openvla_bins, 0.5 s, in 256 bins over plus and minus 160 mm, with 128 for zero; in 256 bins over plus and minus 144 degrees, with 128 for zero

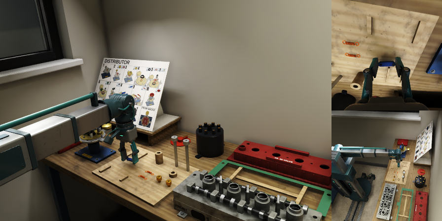R -142 187 1106, 8 94 34, -85 -12 52, 43. Base. Camera 587, -8 -94 -34

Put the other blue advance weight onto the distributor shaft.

84 69 148 124 87 113 91 128 128 128
